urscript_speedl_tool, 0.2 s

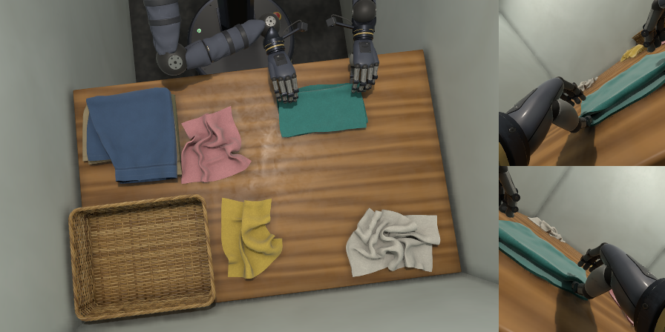R 134 1129 338, 20 71 -67, 20 -70 -69, 35, tips 15 21 124, 21 71 126, 4 72 125, -12 73 121, -28 74 109. L 338 1129 370, -1 71 -70, 1 70 71, 36, tips 15 -21 125, 21 -72 125, 4 -71 125, -13 -72 122, -27 -74 110. Base. Camera 1169, 0 100 10, 100 0 0

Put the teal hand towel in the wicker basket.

speedl(in_tool([0.008, -0.034, -0.037, 0.13, 0.00, -0.01]), a=5) # right
rq_move(161) # right
set_thumb([0.000, 0.000, 0.000]) # right
set_index([0.000, 0.000, 0.000]) # right
set_middle([0.000, 0.000, 0.000]) # right
set_ring([0.000, 0.000, 0.000]) # right
set_little([0.000, 0.000, 0.000]) # right
speedl(in_tool([0.008, 0.035, -0.040, -0.11, 0.00, 0.00]), a=5) # left
rq_move(160) # left
set_thumb([0.000, 0.000, 0.000]) # left
set_index([0.000, 0.000, 0.000]) # left
set_middle([0.000, 0.000, 0.000]) # left
set_ring([0.000, 0.000, 0.000]) # left
set_little([0.000, 0.000, 0.000]) # left
set_base([0.000, 0.000, 0.00])
